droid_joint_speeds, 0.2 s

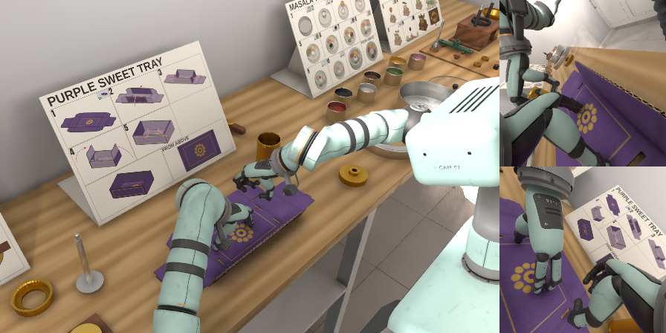R joints 81 51 -61 113 74 -89 87, 548 -71 53, 7 0 -100, 95 32 7, 17, tips 12 20 90, 14 61 92, 5 36 62. L joints 62 30 -34 95 101 -95 -7, 520 18 12, 12 -2 -99, 1 100 -2, 81, tips 13 12 102, 18 -89 104, 4 -90 105. Torso joints 180. Base. Camera 45 518 784, 51 -58 -64, -72 -69 4

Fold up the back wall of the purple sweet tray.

[0.16, -0.18, 0.03, -0.84, 0.70, 0.31, -1.25, 0.77, 0.000, 0.000, 0.000, 0.000, 0.000, 0.000, 0.000, 0.000, 0.000, 0.00, 0.00, 0.00, 0.00, 0.00, 0.00, 0.00, 0.09, 0.000, 0.000, 0.000, 0.000, 0.000, 0.000, -0.004, 0.005, 0.003, 0.000, 0.000, 0.000, 0.00]
